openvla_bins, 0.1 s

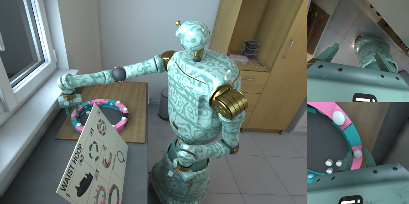R -454 74 1081, -9 84 54, -90 17 -41, 36. L 132 400 955, -8 83 55, -45 -52 73, 110. Base. Camera 1533, 8 -83 -54

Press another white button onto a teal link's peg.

128 128 128 128 128 128 83 128 128 128 128 128 128 255 128 128 128
